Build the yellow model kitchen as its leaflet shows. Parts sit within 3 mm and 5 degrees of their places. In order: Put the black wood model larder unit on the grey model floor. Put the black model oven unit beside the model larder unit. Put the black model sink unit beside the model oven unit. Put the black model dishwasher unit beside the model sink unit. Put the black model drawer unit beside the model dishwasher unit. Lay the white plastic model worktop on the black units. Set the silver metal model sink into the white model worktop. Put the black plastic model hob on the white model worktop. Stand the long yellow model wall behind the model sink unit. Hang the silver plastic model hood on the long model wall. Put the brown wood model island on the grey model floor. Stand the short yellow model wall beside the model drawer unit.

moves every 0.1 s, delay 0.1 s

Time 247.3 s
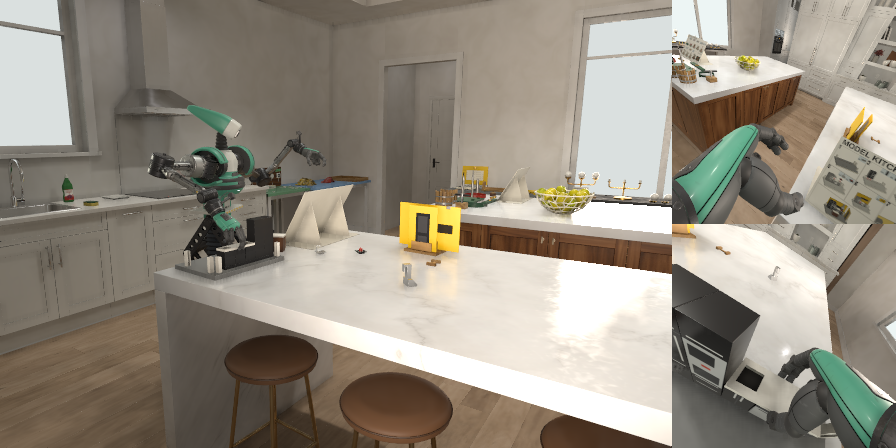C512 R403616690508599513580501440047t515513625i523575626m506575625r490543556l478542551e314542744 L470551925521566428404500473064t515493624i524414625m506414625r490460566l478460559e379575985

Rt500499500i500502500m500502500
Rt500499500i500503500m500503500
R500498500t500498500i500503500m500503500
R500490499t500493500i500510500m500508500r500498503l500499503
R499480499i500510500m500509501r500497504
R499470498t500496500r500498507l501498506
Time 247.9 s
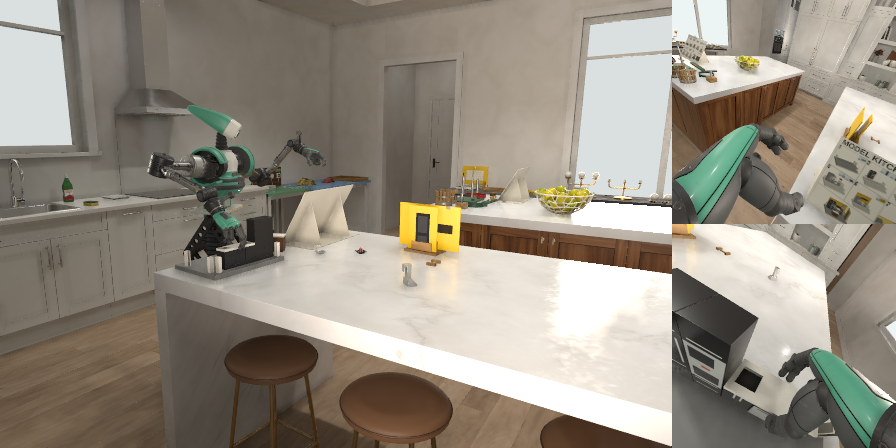C512 R402612690508599513580501440063t515507625i523585626m506584625r490541559l478541553e313541744 L470551925521566428404500473064t515493624i524414625m506414625r490460566l478460559e379575985

R499465499l501499503
R500466500500499500500m500501500r500500504
R502472501500498500500r500500502l500500502
R502483501t500501500r500500502
Rr500500502
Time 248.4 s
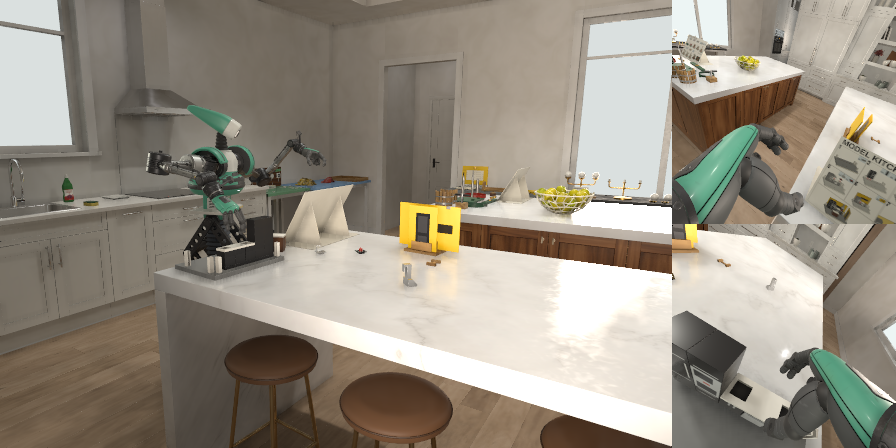C512 R402597690508599513581501442067t515506625i523588626m506587626r490540565l478540558e311539745 L470551925521566428404500473064t515493624i524414625m506414625r490460566l478460559e379575985

Rl500500502
hold
hold
Rt500498500i499503500m499495498
Rt500492500i497509500m499480490
Rt500486500i494514499m499462470
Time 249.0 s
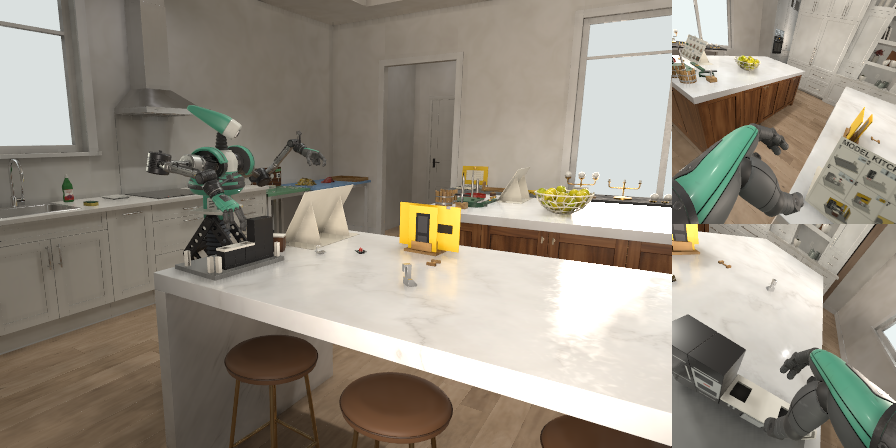C512 R402597690508599513581501442067t515504625i522592626m506579622r490540566l478540559e311539746 L470551925521566428404500473064t515493624i524414625m506414625r490460566l478460559e379575985

Rt500485499i494514498m500465456
Rt500490498i495508498m501480462
hold
Rm501499493
hold
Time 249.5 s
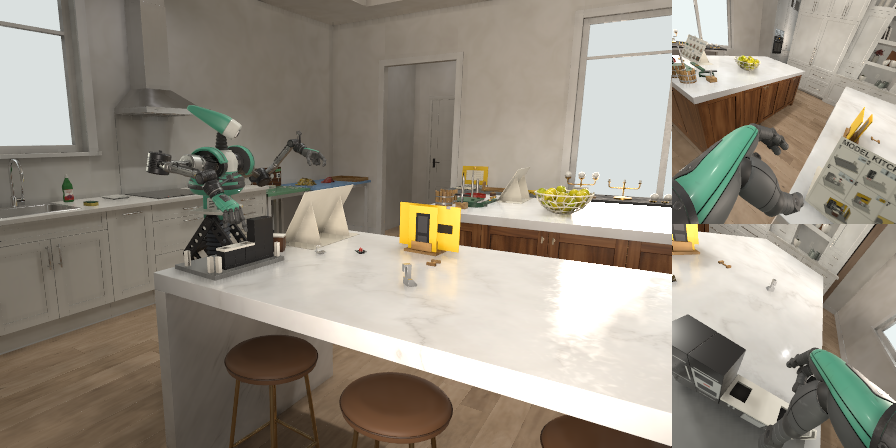C512 R403597690508599513581501442071t515488623i515605624m506544575r490540566l478540559e311539745 L470551925521566428404500473064t515493624i524414625m506414625r490460566l478460559e379575985

R501497500t500507501i500498501m500500499
R503486502500498500500t500513501i500492501
R505472504500496500500t500514500i500488501
R508458507500495500500t500512495i500489500
R513451510501493500500t500511488
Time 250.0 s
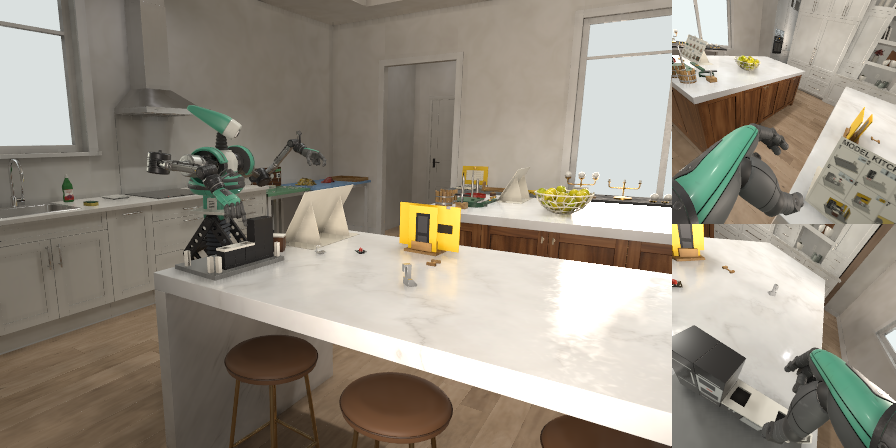C512 R405585692507599513584501446046t515506622i515591626m506544574r490540566l478540559e311539745 L470551925521566428404500473064t515493624i524414625m506414625r490460566l478460559e379575985

R522453516501491499500t500504493i500492490
R531461522501489499500t500502495i500491487
R539475528501487500500t500503494i500496492
R544488532501486500500i500498493
R547497534501485500500t500506496i500499501r500500499
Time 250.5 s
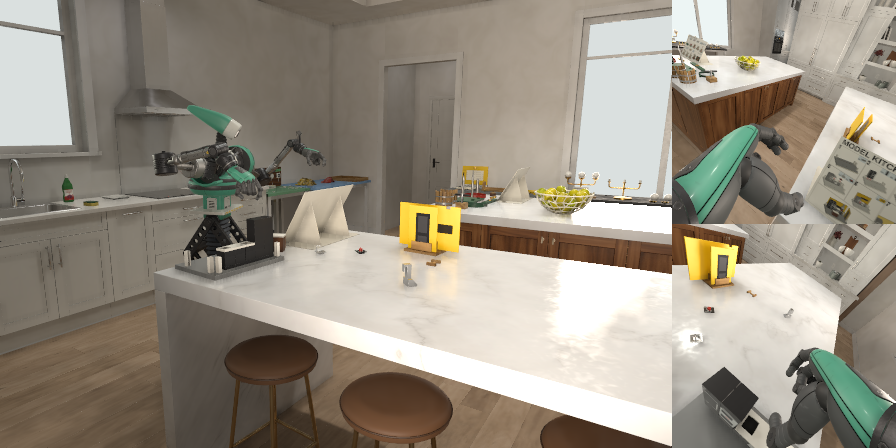C512 R420571703505599516593501463036t516512611i515582614m506544574r490540566l478540559e322541741 L470551925521566428404500472064t515493624i524414625m506414625r490460566l478460559e379575985

R547499534502485499500t500501499i500499497r500499500
R547500535502486499500i500499498r500499500
R547500535501486500500r500500501
R547500535501486500500r500501500
R547500534501486500500
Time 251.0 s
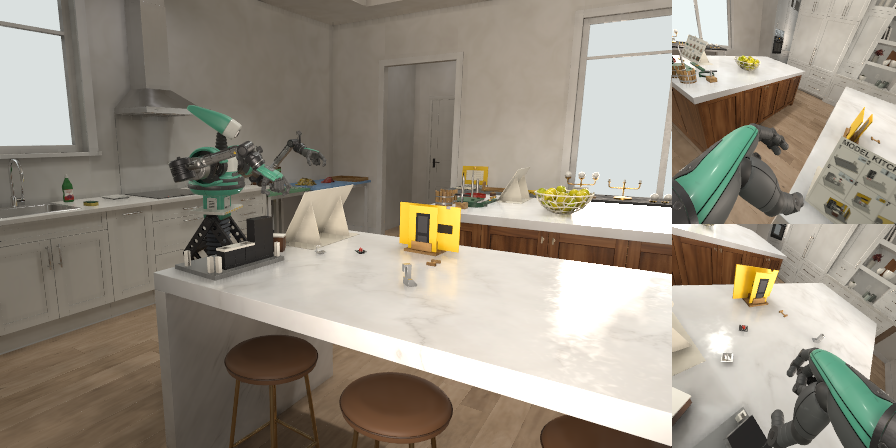C512 R443571721501598519599502488033t516514610i516580611m506544574r490540566l478540559e343547738 L470551925521566428404500472064t515493624i524414625m506414625r490460566l478460559e379575985

R547500534501486499500e546508504
R547500535501486499500e549503507
R547500535501486500500
R546503534501486500500
R544513532500487500500
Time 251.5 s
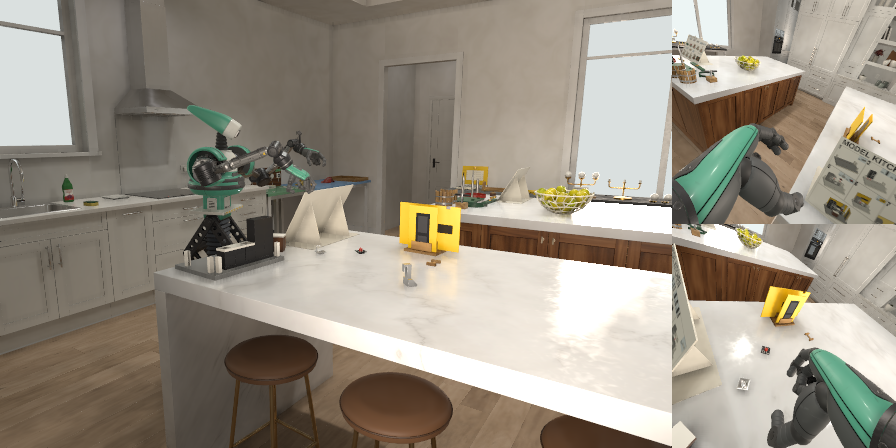C512 R469571740495598521599502515033t516514610i516580611m506544574r490540566l478540559e369550743 L470551925521566428404500472064t515493624i524414625m506414625r490460566l478460559e379575985

R539524528500488499500
R529538521500490499500
R519549513501493499500
R510555507500495500500
R506556504500496500500
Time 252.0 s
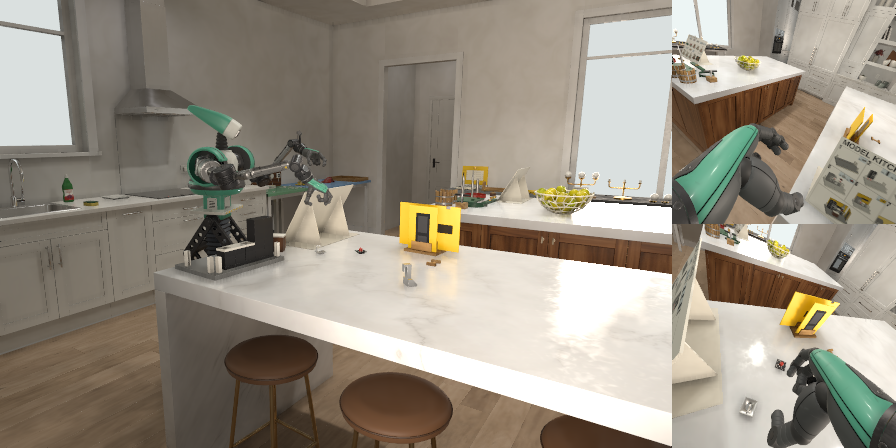C512 R481594749492598521595502530033t516514610i516580611m506544574r490540566l478540559e382556751 L470551925521566428404500473064t515493624i524414625m506414625r490460566l478460559e379575985

R505557503500497500500
R505556503500497500500
R504552503500497500500
R504545503500497499500e510513511
R503536502
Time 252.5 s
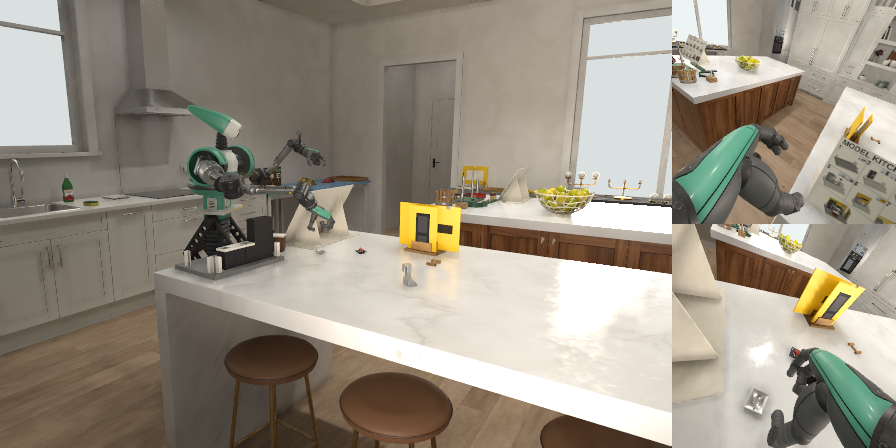C512 R483618751491597521594501535033t516514610i516580611m506544574r490540566l478540559e387566756 L470551925521566428404500472064t515493624i524414625m506414625r490460566l478460559e379575985

R502527501499498500500
R501515501
R500505500
hold
hold
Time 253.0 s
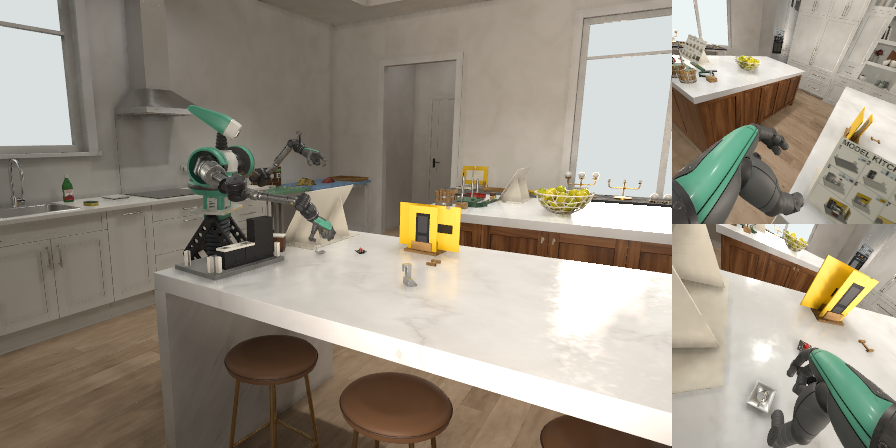C512 R483625751491598520593501537033t516514610i516580611m506544574r490540566l478540559e389568759 L470551925521566428404500473064t515493624i524414625m506414625r490460566l478460559e379575985

hold
hold
hold
R499513504
R498525506501500499500
R497530507
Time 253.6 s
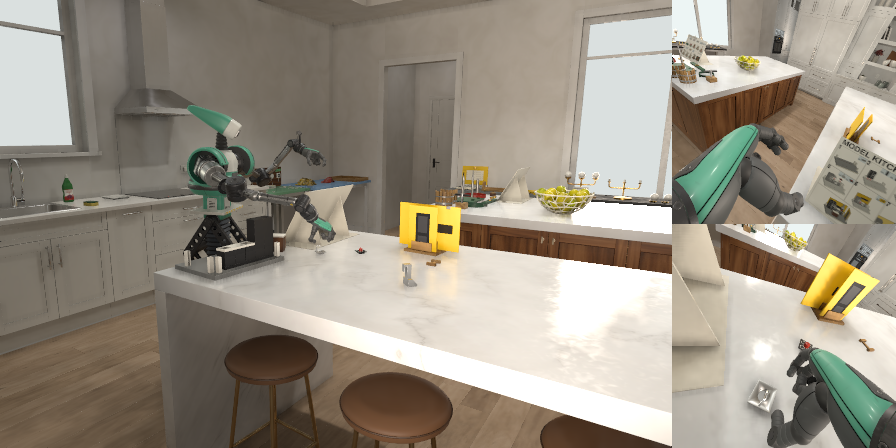C512 R483630752491597521593501537033t516514610i516580611m506544574r490540566l478540559e389570760 L470551925521566428404500473064t515493624i524414625m506414625r490460566l478460559e379575985

R498524506
R498520506
R499515504
R499509502
hold
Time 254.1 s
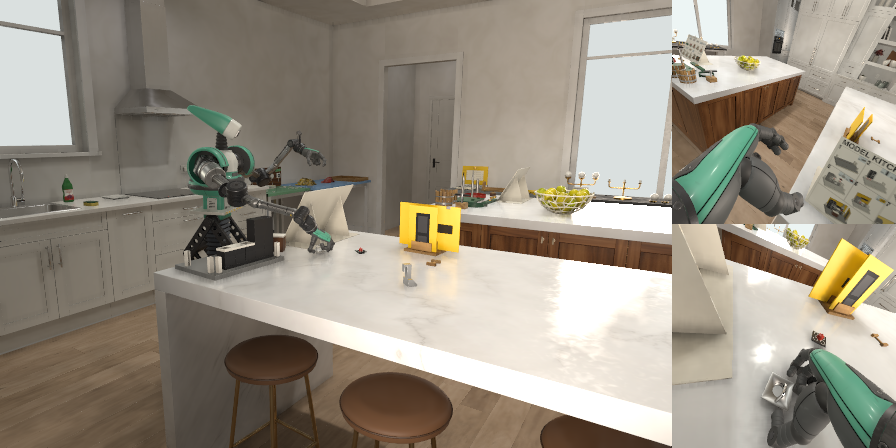C512 R482640754491597521593500537033t516514610i516580611m506544574r490540566l478540559e389574762 L470551925521566428404500473064t515493624i524414625m506414625r490460566l478460559e379575985

R500500500
hold
Rt500502497i500498497
Rt501504497i501496497
Rt501505498i501496498
Rt501504499i501496499
Rt500505500i500495500
Ri500495500
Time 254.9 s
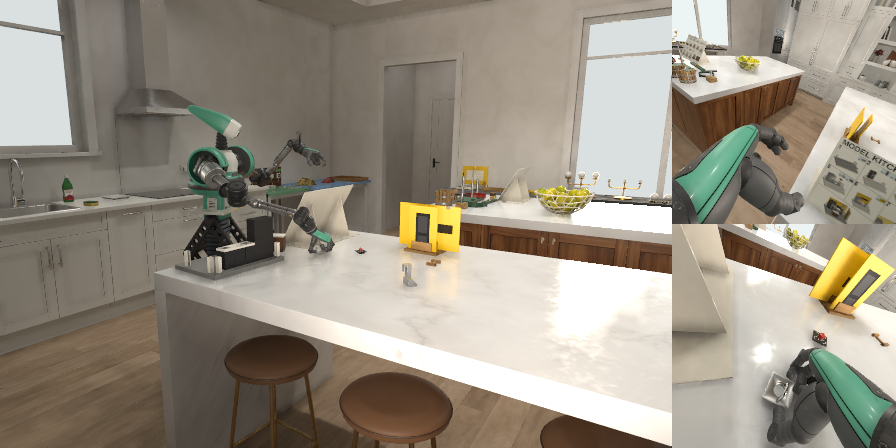C512 R482640754492597521593500537025t517519607i517575608m506544574r490540566l478540559e389574762 L470551925521566428404500473064t515493624i524414625m506414625r490460566l478460559e379575985

Rt500503500i500495500
Rt500500499i500498499
Rt500502498i500497498m500500497r500500497l501500498
Rt500502499
Rt500505499i500496499m500500497r500500497l501500497
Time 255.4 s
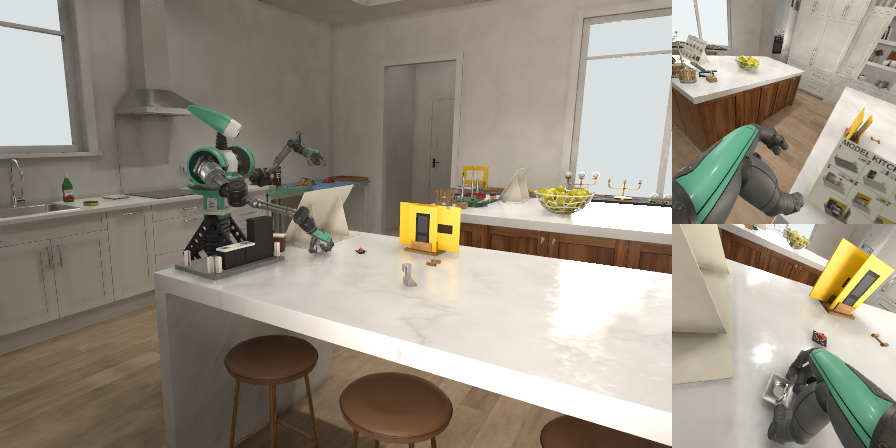C512 R482640754492597521593500536023t517520606i517572607m506544572r490540564l479540558e389574762 L470551925521566428404500473064t515493624i524414625m506414625r490460566l478460559e379575985

Rt500504499m500500497r500500497
Ri501495499m500500497r500500497l500500498
Rm500500497r500500497l500500498
hold
R500498500m500500497r500501498l500501498
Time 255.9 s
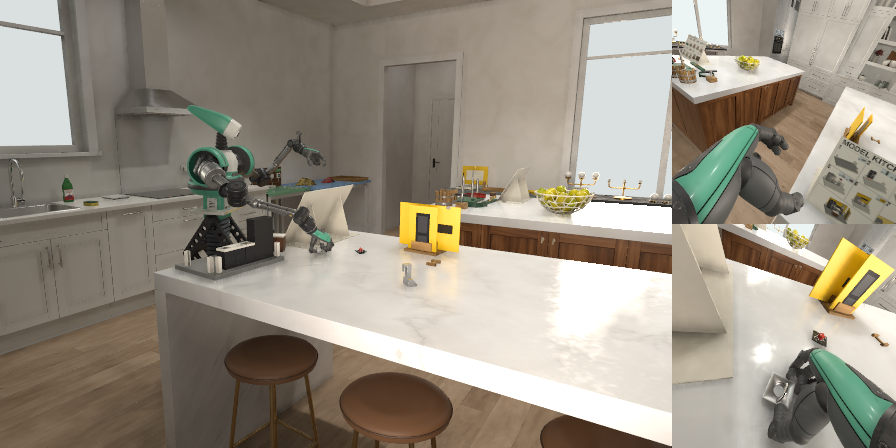C512 R482639754492597521593500536023t517521606i517572607m506544568r490540560l479540554e389574762 L470551925521566428404500473064t515493624i524414625m506414625r490460566l478460559e379575985

R500486500
R500470500500501500500
R497454499500504500500m500501498r500501499l500501499
R495446498500507500500e476481475
R493442497501509500500e476477476
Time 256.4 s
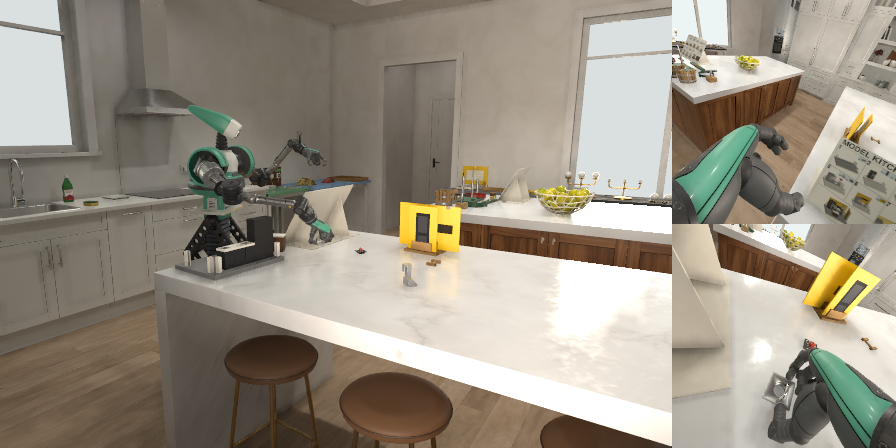C512 R481621754493598521595500530023t517521607i517572608m506545564r490542558l478541553e382569754 L470551925521566427404500473064t515493624i524414625m506414625r490460566l478460559e379575985

R493441497501510500500e479476480
R493441497501510500500
R493441497500510500500
R492441497500510500500
R489443496501511500500
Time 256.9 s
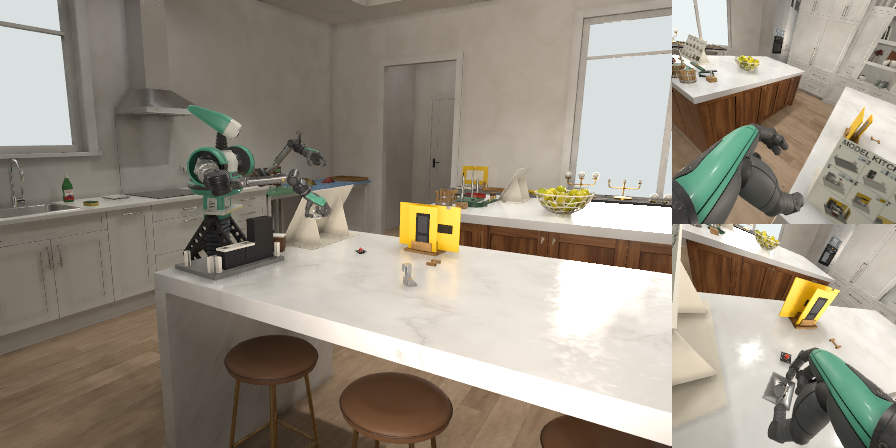C512 R477591752497598522599500512023t517521607i517572608m506545564r490542558l478541553e373558746 L470551925521566428404500473064t515493624i524414625m506414625r490460566l478460559e379575985

R484450493501514500500
R477459490501518500500
R472474488500520500500
R468488487500520500500
R467497486501520501500
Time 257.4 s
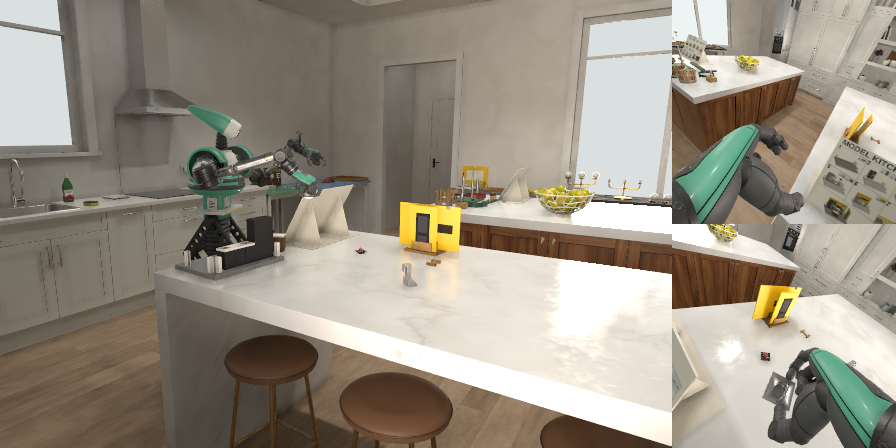C512 R465576746505598521598499480023t517521607i517572608m506545564r490542558l478541553e358552740 L470551925521566427404500473064t515493624i524414625m506414625r490460566l478460559e379575985

R467499485501520500500
R468500485500520500500
R467500486500520501500
R467499486500520501500
R467499486500520501500
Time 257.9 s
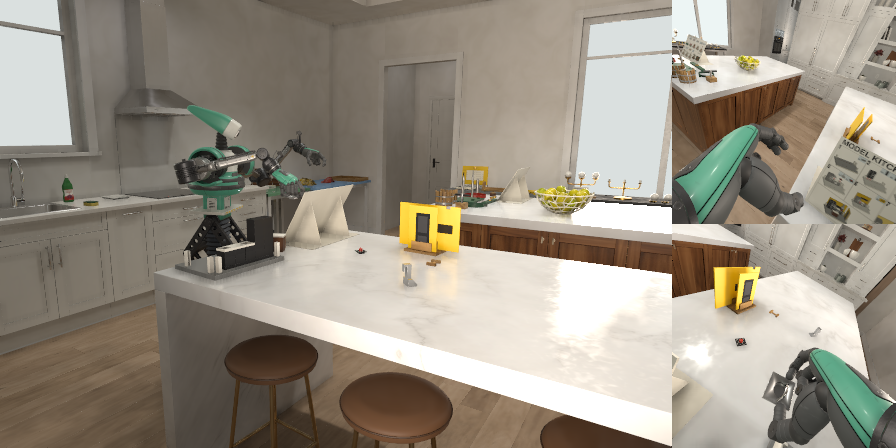C512 R448576739512598518585499447023t517521607i517572608m506545564r490542558l478541553e339547738 L470551925521566427404500473064t515493624i524414625m506414625r490460566l478460559e379575985

R467500486501520500500
R467500486501520500500
R467500486500520500500
R468499486500520501500e474493506
R467500486500520501500e478497506
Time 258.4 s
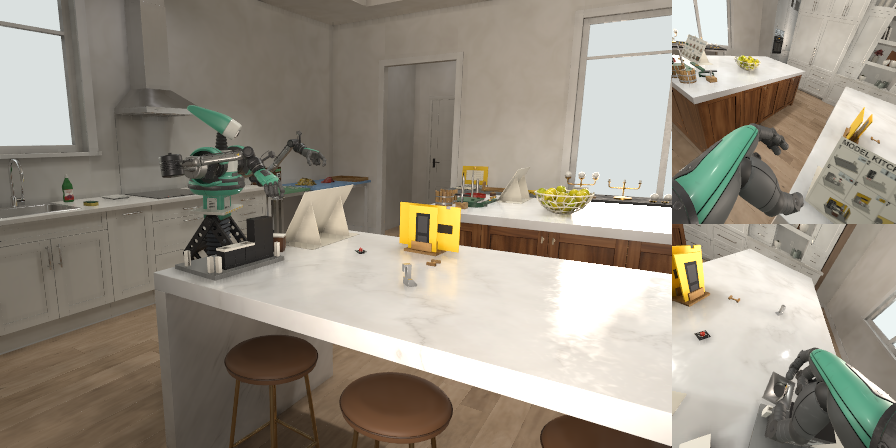C512 R433576732518597514563499422023t517521607i517572608m506545564r490542558l478541553e324541741 L470551925521566428404500473064t515493624i524414625m506414625r490460566l478460559e379575985

R470499487500519501500e479497506
R480500491500512500500e487495505
hold
hold
R501499500500500501500
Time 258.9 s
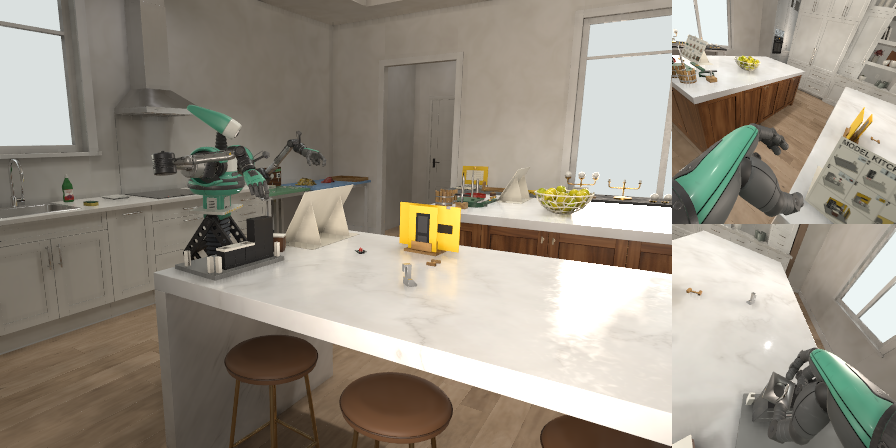C512 R425576728520597510548499412023t517521607i517572608m506545564r490542558l478541553e318540742 L470551925521566428404500473064t515493624i524414625m506414625r490460566l478460559e379575985

hold
hold
R487500495500508500500
R474500489500516500500
R467500486500520500500
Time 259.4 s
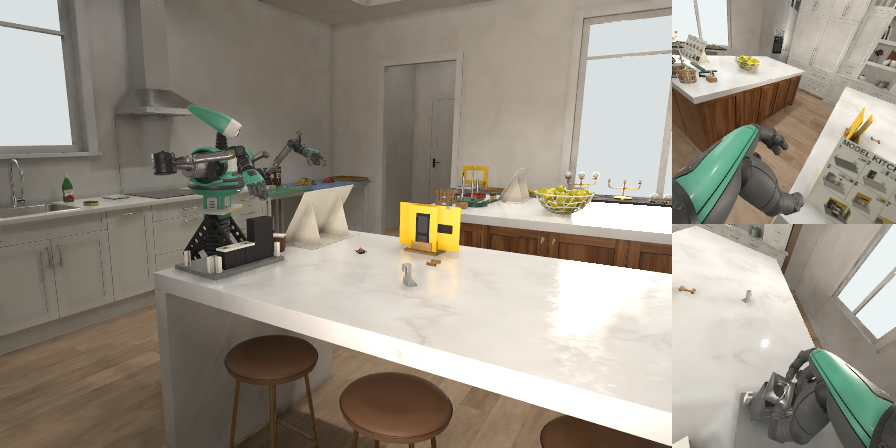C512 R420576726521598508538500408023t517521607i517572608m506545564r490542558l478541553e315539744 L470551925521566428404500473064t515493624i524414625m506414625r490460566l478460559e379575985

R466499486500520500500
R467500486500521500500
R467500486500521500500
R468500486501520501500
R468499486501520501500
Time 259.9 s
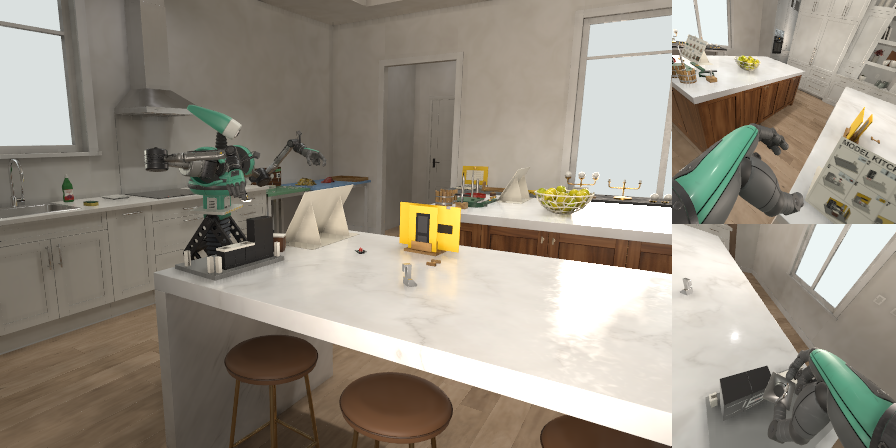C512 R404576718522597500503500400023t517521607i517572608m506545564r490542558l478541553e306536748 L470551925521566428404500473064t515493624i524414625m506414625r490460566l478460559e379575985

R468499486500520501500
R468500486500520500500
R468501486500520500500
R468503486500521501500
R470510487500521501500e494500504
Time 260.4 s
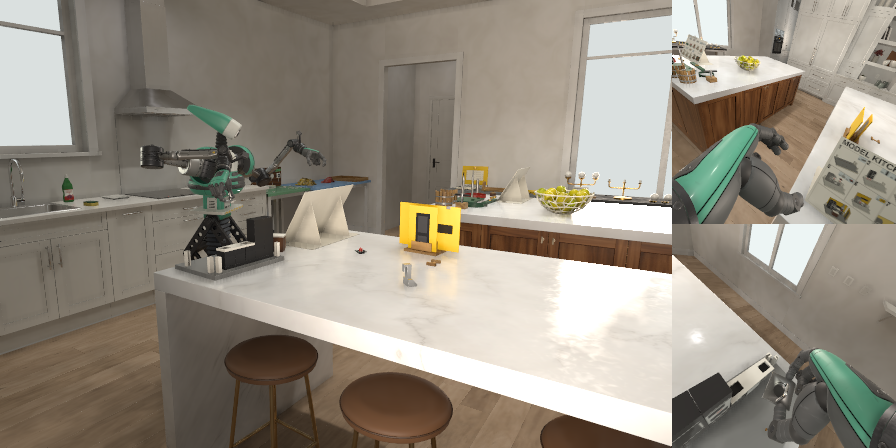C512 R387577710521597493468500405023t517521607i517572608m506545564r490542558l478541553e301533752 L470551925521566428404500473064t515493624i524414625m506414625r490460566l478460559e379575985

R472521488500520501500
R478536490500518500500
R483549492500517501500
R488556495500515501500
R491558496500513500500
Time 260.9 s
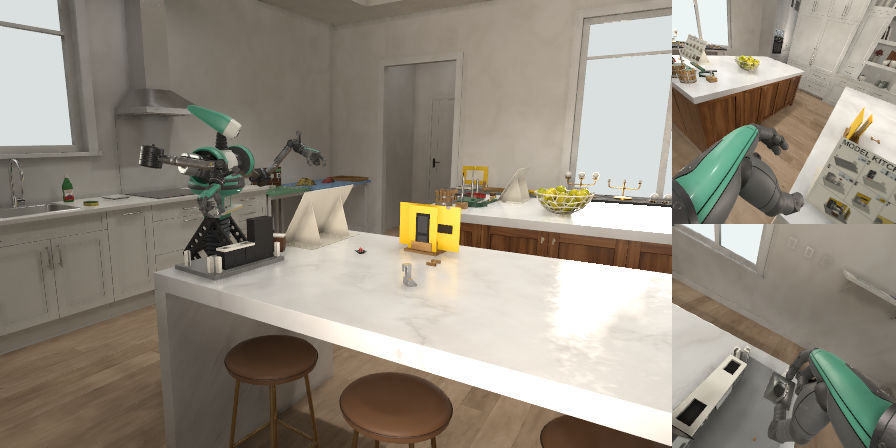C512 R377596705517598487440499420023t517521607i517572608m506545564r490542558l478541553e302533751 L470551925521566428404500473064t515493624i524414625m506414625r490460566l478460559e379575985

R492558497500512500500
R492557497500512500500
R494552498500510500500
R496546498500506500500
R498537499500503500500t501504499r499501499
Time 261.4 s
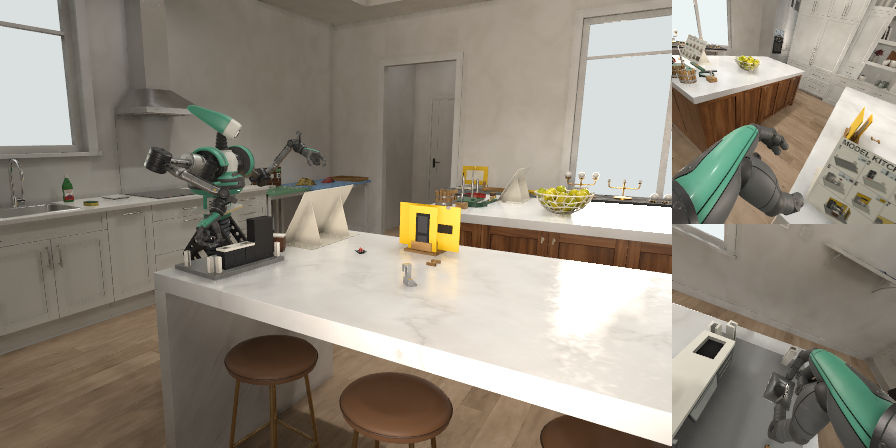C512 R373624704515598484427500432023t517521607i517572608m506545564r490542558l478541553e312537745 L470551925521566428404500473064t515493624i524414625m506414625r490460566l478460559e379575985

R499528500
R500515501e505507497
hold
hold
hold
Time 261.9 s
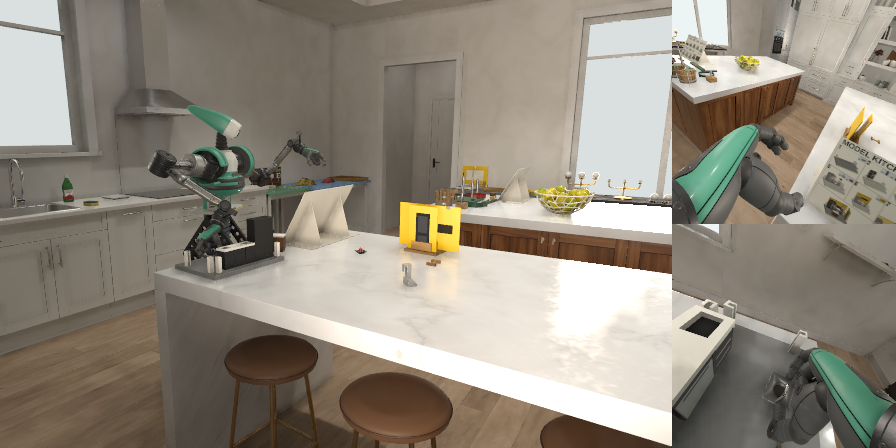C512 R373631704515598484426500433023t517521607i517572608m506545564r490543557l478542552e315540744 L470551925521566428404500473064t515493624i524414625m506414625r490460566l478460559e379575985

hold
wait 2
R500503499502499502500
R500506499503499504500
R500506499
R500505500
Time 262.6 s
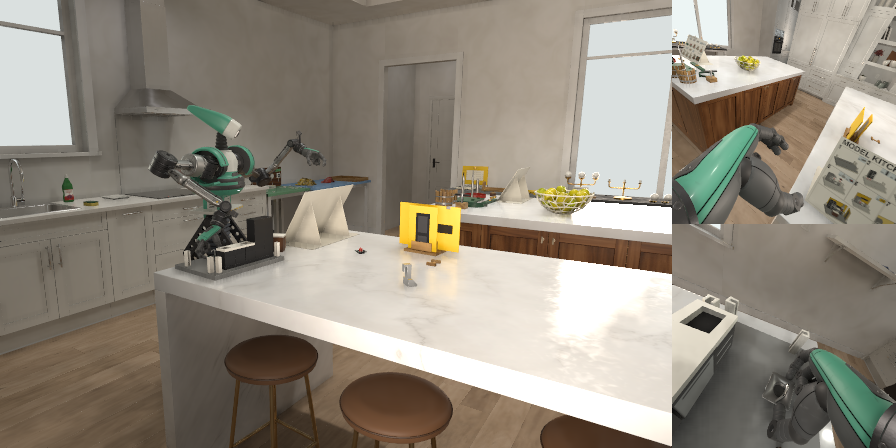C512 R373633703511598486427499432023t517521607i517572608m506545564r490543557l478542552e317541743 L470551925521566428404500473064t515493624i524414625m506414625r490460566l478460559e379575985

R499505500
R499505500
R500502500
R500500500
hold
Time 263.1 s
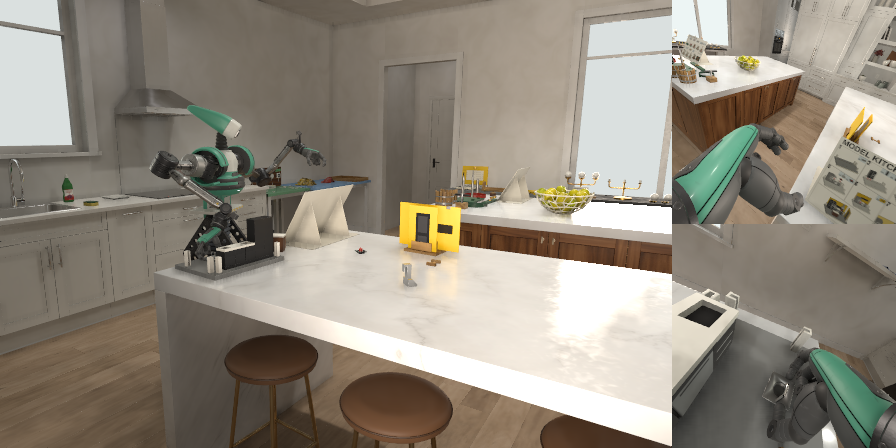C512 R373635703511598486427499432023t518521607i517572608m506545564r490543557l478542552e317541743 L470551925521566428404500473064t515493624i524414625m506414625r490460566l478460559e379575985

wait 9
Rt500502500i500498500
Rt501500500i500499500
Rt500499500i500501500
R500500500t500498500i500502500
Rt499497500i500503500
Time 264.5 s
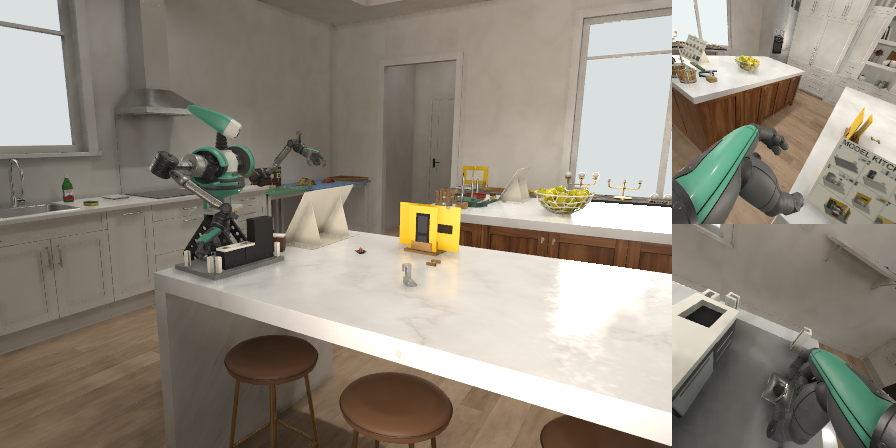C512 R373635703511598486427499432025t518520607i517573608m506545564r490543557l478542552e317541743 L470551925521566428404500473064t515493624i524414625m506414625r490460566l478460559e379575985

R500497500t499497500i500503500
R499485502t499494503i499506503m500499504r500500502l500500502
R498471503500499500500t499496503m500499507
R498457503500497500500t499497502i499504502m500499507r501497504l501497504
R498451502500494500500m500500505r500499503l500499503
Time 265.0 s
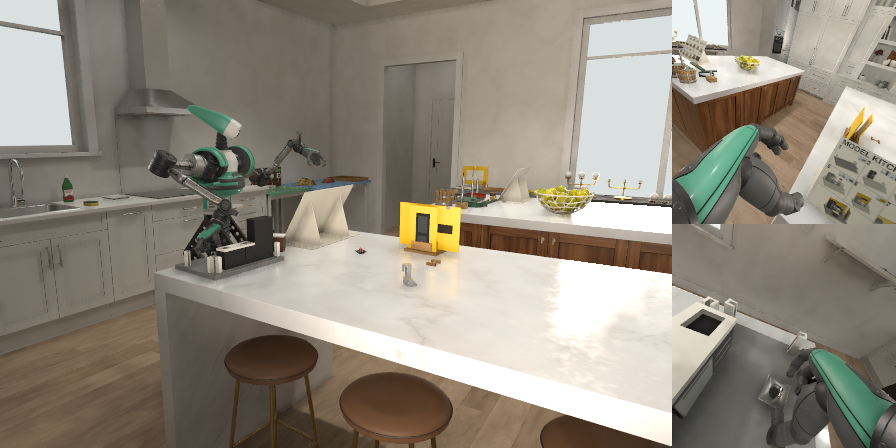C512 R372627704511598486427499431033t516514609i516580610m506544569r490542559l478541554e312538745 L470551925521566428404500473064t515493624i524414625m506414625r490460566l478460559e379575985

R499457501500489500500t499500500m500500503l500500503
R500468499500483500500m500500502r500500502l500500502e477491515
R501482498500481500500r500500502
R501492498500480500500m500500501r500500502
R501498498500480500500r500500502l501500501
